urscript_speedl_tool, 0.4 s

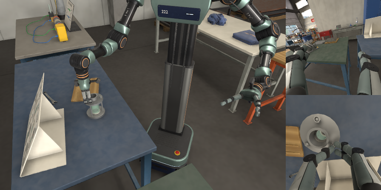R -300 675 854, 0 100 0, 28 0 -96, 0, tips 0 -6 144, 12 9 146, -12 10 146. L 420 561 660, -71 7 -70, -66 28 69, 126, tips 0 75 145, 12 -74 147, -12 -74 147. Base. Camera 808, 0 60 80, 100 0 0

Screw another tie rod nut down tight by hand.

speedl(in_tool([0.006, 0.011, -0.005, -0.01, 0.00, -1.98]), a=5) # right
rq_move(229) # right
set_thumb([0.000, -0.053, 0.011]) # right
set_index([0.000, 0.028, 0.009]) # right
set_middle([0.000, 0.000, 0.000]) # right
speedl(in_tool([0.000, 0.000, 0.000, 0.00, 0.00, 0.00]), a=5) # left
rq_move(0) # left
set_thumb([0.000, 0.000, 0.000]) # left
set_index([0.000, 0.000, 0.000]) # left
set_middle([0.000, 0.000, 0.000]) # left
set_base([0.000, 0.000, 0.000])
